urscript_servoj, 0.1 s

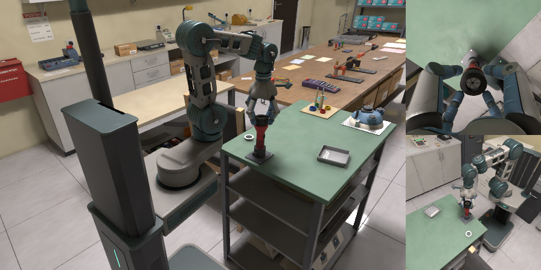R joints -2 21 -13 128 0 65 170, 464 -74 191, 0 0 -100, -99 16 0, 68, tips 0 -44 157, 44 0 158, 0 44 158, -44 0 157. Torso joints 584. Base. Camera -414 -586 690, 62 60 -49, 67 -74 -6
servoj([-0.0431, 0.3665, -0.2276, 2.2286, 0.0072, 1.1401, 2.9706])
rq_move(146)
set_thumb([0.000, -0.044, 0.157])
set_index([0.044, 0.000, 0.158])
set_middle([0.000, 0.044, 0.158])
set_ring([-0.044, 0.000, 0.157])
set_torso([0.584])
set_base([0.000, 0.000, 0.0000])

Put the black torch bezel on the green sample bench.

servoj([-0.0426, 0.3641, -0.2282, 2.2289, 0.0094, 1.1401, 2.9660])
rq_move(167)
set_thumb([0.000, -0.035, 0.157])
set_index([0.035, 0.000, 0.158])
set_middle([0.000, 0.035, 0.158])
set_ring([-0.035, 0.000, 0.157])
set_base([0.000, 0.000, -0.0001])
